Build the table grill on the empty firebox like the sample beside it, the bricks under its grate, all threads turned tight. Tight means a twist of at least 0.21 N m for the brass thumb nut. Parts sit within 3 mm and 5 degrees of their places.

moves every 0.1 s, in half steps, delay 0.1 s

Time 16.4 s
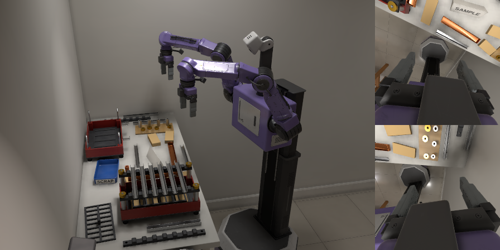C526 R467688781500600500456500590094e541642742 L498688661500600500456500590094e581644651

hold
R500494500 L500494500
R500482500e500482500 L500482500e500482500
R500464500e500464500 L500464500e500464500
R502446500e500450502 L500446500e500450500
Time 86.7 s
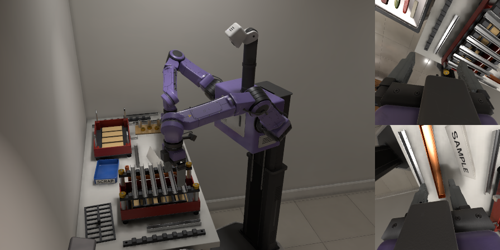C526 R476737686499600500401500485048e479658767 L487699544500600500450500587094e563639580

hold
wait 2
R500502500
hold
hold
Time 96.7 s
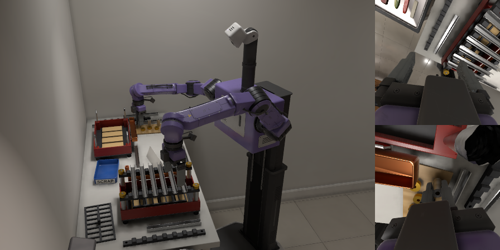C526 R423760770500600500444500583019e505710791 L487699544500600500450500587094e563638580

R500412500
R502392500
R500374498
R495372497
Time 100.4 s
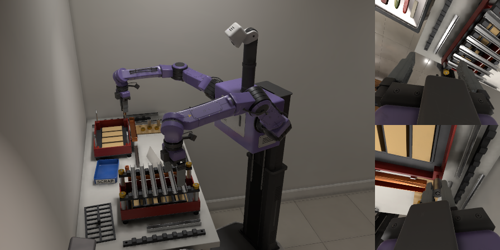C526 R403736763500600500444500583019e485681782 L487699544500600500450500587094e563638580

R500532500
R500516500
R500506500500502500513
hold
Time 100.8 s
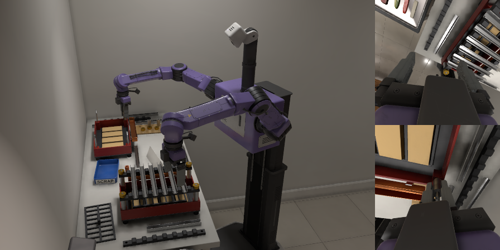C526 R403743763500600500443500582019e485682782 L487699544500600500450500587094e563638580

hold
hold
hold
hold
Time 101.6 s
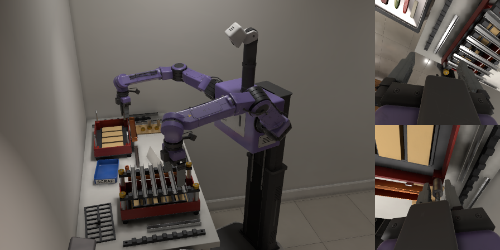C526 R403743763500600500444500583032e485682782 L487699544500600500450500587094e563638580

R504372499
R521370503500504500500
R543392511500508500503
R570466519500514500500
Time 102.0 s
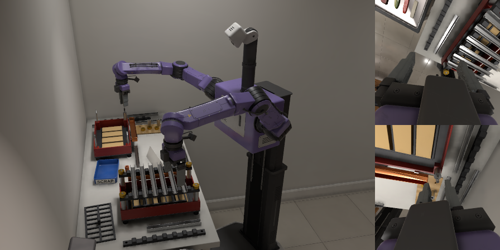C526 R404721763500600500445500583032e485678782 L487699544500600500450500587094e563638580

R587542523502520498500
R594600524502522498500
R593616522500522498500
R591618520500520498500
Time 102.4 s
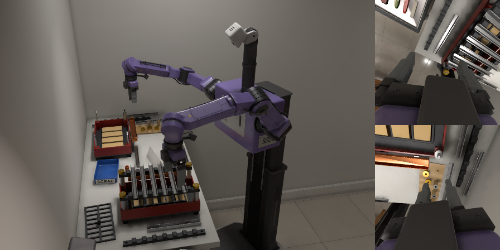C526 R418723767499600500454500589035e495693790 L487699544500600500450500587094e563639580

R588614519500520498503
R575594516502516498500
R556570512500512498500
R530538507
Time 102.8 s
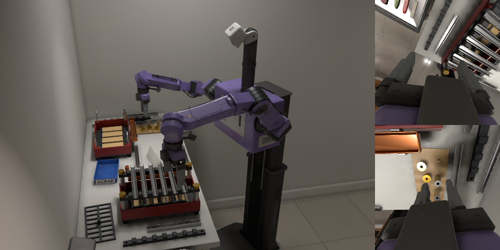C526 R433743770499600500465500594038e511713793 L487699544500600500450500587094e563639580

R513518503
hold
hold
hold
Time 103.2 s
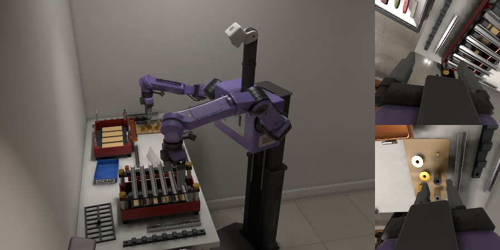C526 R437748771500600500467500595038e515717793 L487699544500600500450500587094e563638580

hold
hold
R500518500
R498536500
R500550502
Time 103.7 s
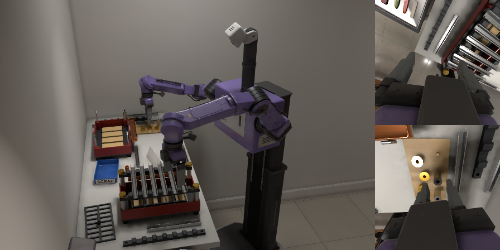C526 R437750771500600500467500595038e515717793 L487699544500600500450500587094e563638580

R500550502
R500544500e508528488
R500534500e506524488
R500520498
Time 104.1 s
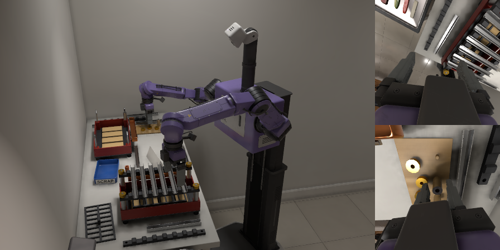C526 R437758772500600500467500595038e517722791 L487699544500600500450500587094e563639580

hold
hold
hold
R500498500500502500477
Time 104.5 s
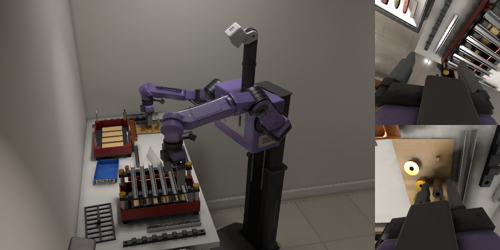C526 R437760771500600500467500595038e517724790 L487699544500600500450500587094e563638580

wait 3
R500500500500500500493
R500500500500500500504
hold
hold
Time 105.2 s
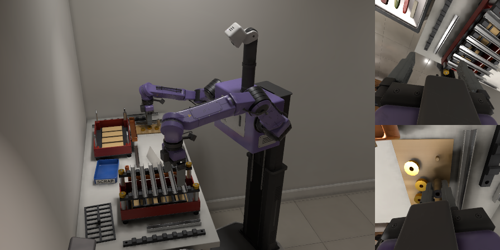C526 R437760771500600500468500595020e517724790 L487699544500600500450500587094e563639580

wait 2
R500472500
R500440498500498500500
R496402484500496500500e476444522
R494384466500494500500e464430521
R485386434500488500500e445420513
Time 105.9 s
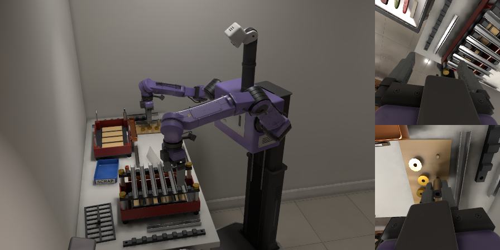C526 R437751771500600500467500595020e515718792 L487699544500600500450500587094e563639580

R479404406502482500500
R473432383500478500500
R470452369500476500500
R469466364498476500500
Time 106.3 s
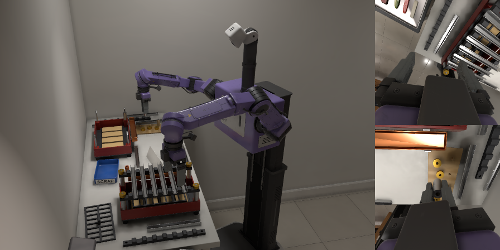C526 R433733756500600501458499591020e504703794 L487699544500600500450500587094e563639580

R469470364498474500500
R469472364498474500500
R468470362498474500500
R468470362498474502500
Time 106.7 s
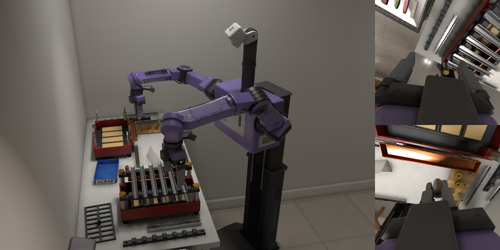C526 R428728731501600501444500583020e490684786 L487699544500600500450500587094e563639580

R466470362498474502500
R467472364498476502500
R468474370498476500500
R475478391496480501500e461468410
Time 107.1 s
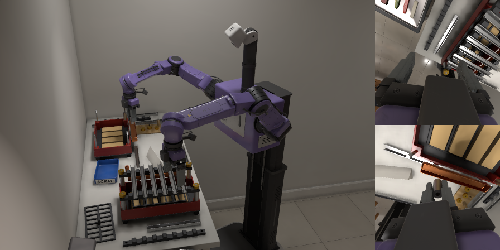C526 R422722706501600501432500573020e477666769 L487699544500600500450500587094e563639580

R482482420497484503500e473484434
R488490458
R494494485
R498498498500500500500
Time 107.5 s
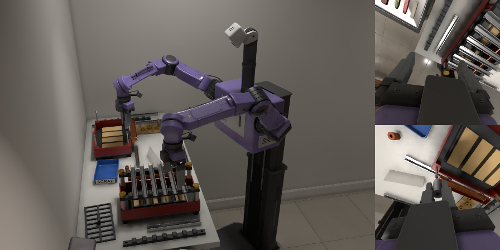C526 R418719690500600500425500566020e472661755 L487699544500600500450500587094e563638580

hold
hold
hold
hold
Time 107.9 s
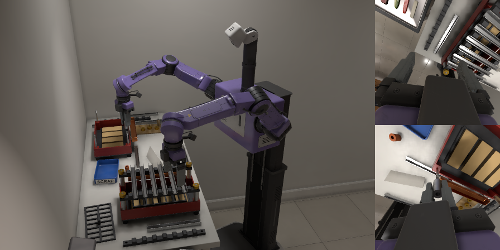C526 R418719690500600500425500566020e471661754 L487699544500600500450500587094e563639580

hold
hold
R500498502
R499498504
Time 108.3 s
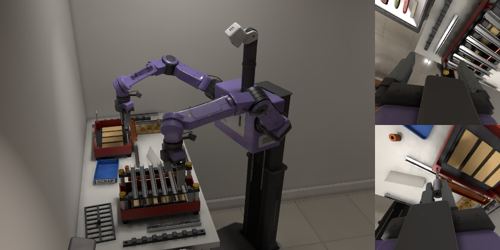C526 R418719690500600500425500566020e471661754 L487699544500600500450500587094e563639580

hold
R500498502
hold
hold
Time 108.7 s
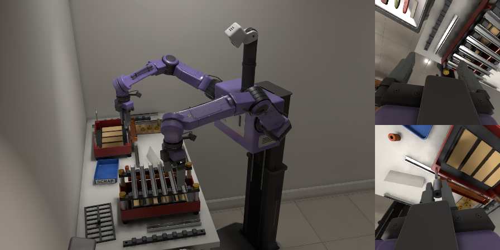C526 R418719690500600500425500566020e471661755 L487699544500600500450500587094e563639580

R502512498
R503522495
R503528497
R502522500
R502522500
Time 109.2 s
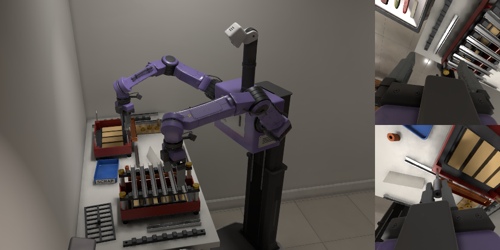C526 R418722690500600500425500566020e471662755 L487699544500600500450500587094e563639580

R502526500
R500526500
R500522500
R500514500
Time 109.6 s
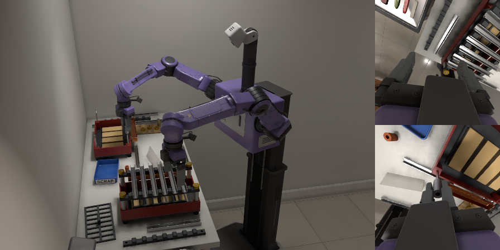C526 R418727690500600500424500566020e471663755 L487699544500600500450500587094e563639580

R500510500
R500508502
R500510500
hold
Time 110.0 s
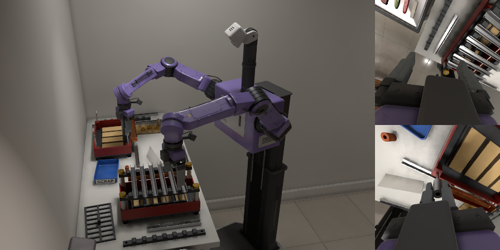C526 R418729690500600500425500566020e470664755 L487699544500600500450500587094e563639580

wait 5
R502498500
hold
hold
R502520500e497514503
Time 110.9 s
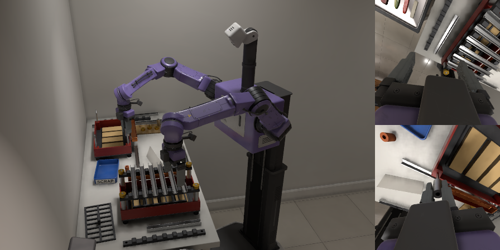C526 R418730689500600500425500566020e470664755 L487699544500600500450500587094e563639580

R502540500
R502558500
R500558500
R500546500
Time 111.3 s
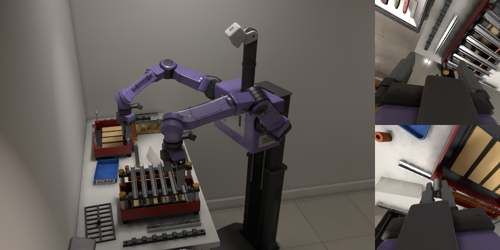C526 R418738689500600500425500566020e469667755 L487699544500600500450500587094e563639580

R500532500
R502516500
R502508500500500500512
hold
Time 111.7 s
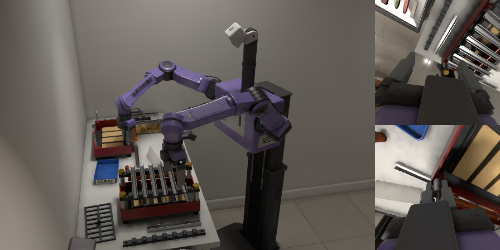C526 R418743689500600500425500566023e468669754 L487699544500600500450500587094e563639580

hold
hold
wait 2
R500470500
R500436500
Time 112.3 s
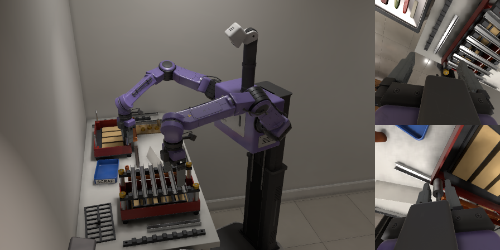C526 R418743689500600500425500566032e468669754 L487699544500600500450500587094e563639580

R500392502e514470509
R504372509498502500500
R516374535497510503500
R528398568497518505500
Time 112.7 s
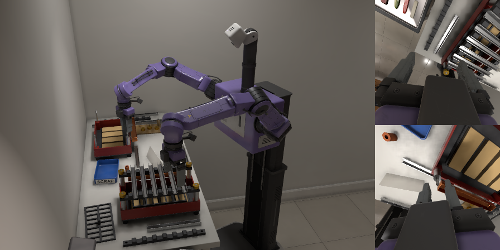C526 R419724690500600499425500566032e471664755 L487699544500600500450500587094e563639580

R540454602495528505500
R547504623493532506500
R552544630493534506500
R552558628494534508503
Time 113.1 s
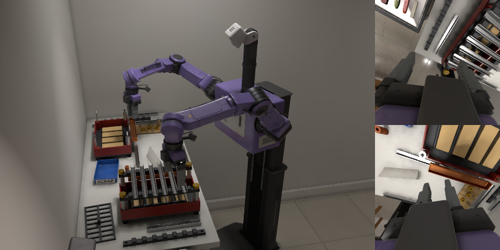C526 R426717708495600496437500578032e480666772 L487699544500600500450500587094e563639580

R551562624496534509500
R551562624496536509500e597680566
R551562626496536509500e613668544
R552562630498536509500e625644525
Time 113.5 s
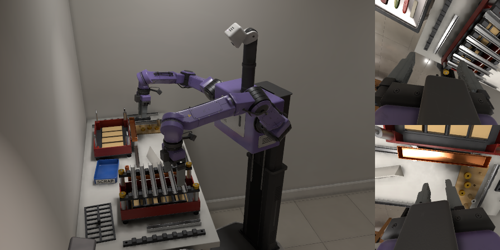C526 R435727731488599493455500589035e496695790 L487699544500600500450500587094e562639580

R551562632498536509500e631628507
R551560632498536509500e631612490
R550562630500536508500e632586484
R549558624502534508500e626552487
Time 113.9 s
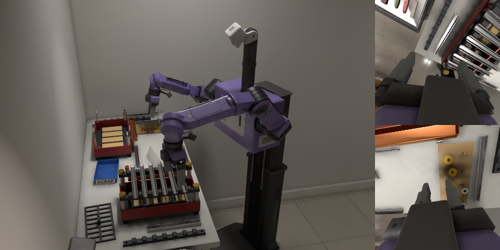C526 R444738754480598494476501597035e519720792 L487699544500600500450500587094e563639580

R542548603502528508500e609520493
R532536579501522506500e584504497
R519520547e547498499
R507508521502506502500e520496499
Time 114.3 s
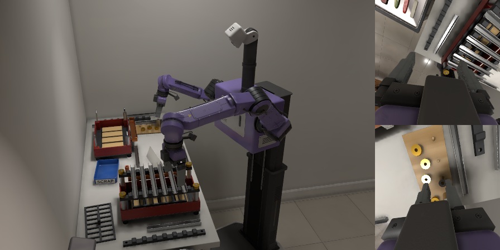C526 R451747772475597497492501600035e539727790 L487699544500600500450500587094e563639580

R501502504e504498501
hold
hold
R500518500e506498501
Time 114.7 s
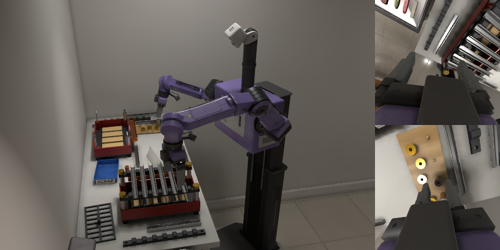C526 R451747773474597498494500600035e541727790 L487699544500600500450500587094e563639580

R498536502e515494501
R498552502e519490502
R498550502e519488504
R500544500e515488505
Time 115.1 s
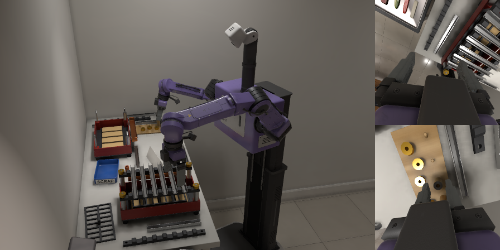C526 R451754773474597499493500600035e543726791 L487699544500600500450500587094e563639580

R502534500e511492502
Re506496501
R502508500
hold
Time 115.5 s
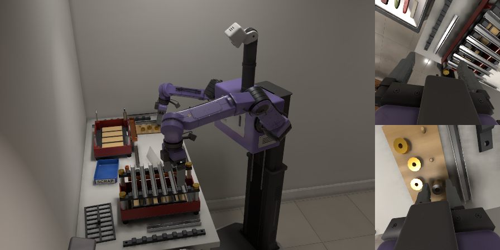C526 R451759773474597499494500600035e546724791 L487699544500600500450500587094e563639580

hold
hold
R500500500500500500480
hold
hold
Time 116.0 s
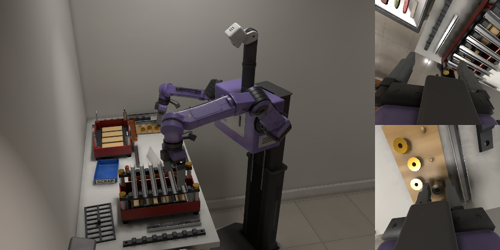C526 R451759773474597499494500600021e546724791 L487699544500600500450500587094e563639580

hold
hold
R500500500500500500493
R500500500500500500504
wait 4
R498470500e496466519
R495438497e486446530
R483404481500496500500e461434536
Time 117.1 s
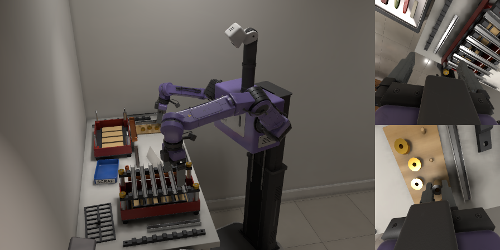C526 R451757773474597499494500600021e546723792 L487699544500600500450500587094e563639580

R468394458500492500500e433438532
R445406429500488500500e401440527
R427432406500484500500
R414456393500482500500
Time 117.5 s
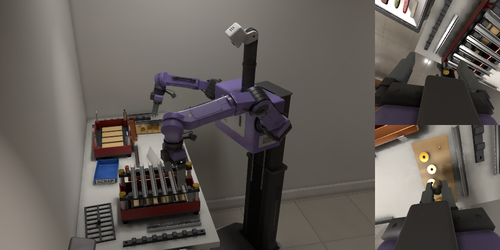C526 R444739765474597497488500599021e535711798 L487699544500600500450500587094e563639580

R411468387498482500500
R410472385498482500500e369440475
R410472385498482502500e374438461
R410470385498480502500
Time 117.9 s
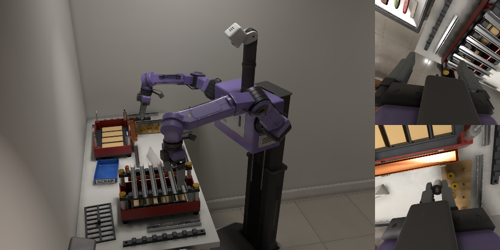C526 R428733744476597494477500597021e511699797 L487699544500600500450500587094e563639580

R411470387498480502500
R411472387498480502500
R411472387500482502500
R409472388500482502500
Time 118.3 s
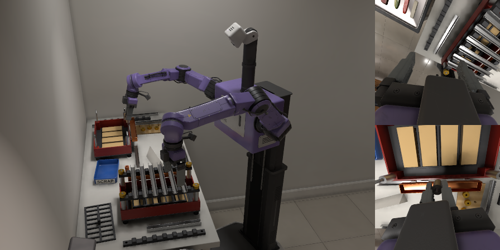C526 R412728724477597491465500594021e489685786 L487699544500600500450500587094e563639580

R409472388498482502500e417444390
R409472388498482502500e425460380
R409472388498480502500
R409472390499480504500
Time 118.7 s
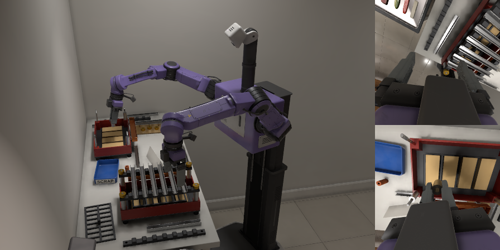C526 R395723703479597489455500589021e473674766 L487699544500600500450500587094e563639580

R412472395499482504500
R428476412499486504500
R446482436498490502500
R470490466
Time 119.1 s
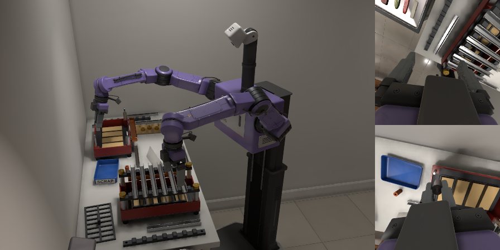C526 R381719684480597486445501584021e464671739 L487699544500600500450500587094e563639580

R486494491500498502500
hold
R497498507500500502500
R498498502
